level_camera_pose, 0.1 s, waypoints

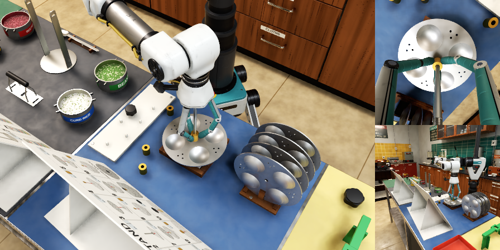R 17 818 608, 0 100 0, 57 0 82, 15, tips 0 -14 199, 12 7 199, -12 7 199. Base. Camera 879, 0 79 62, 100 0 0
R504705402500600500557500582015t500500500i500500500m500500500 B500500500

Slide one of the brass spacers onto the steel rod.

R504705402500600500558500581019t500499500i502501500m499501500
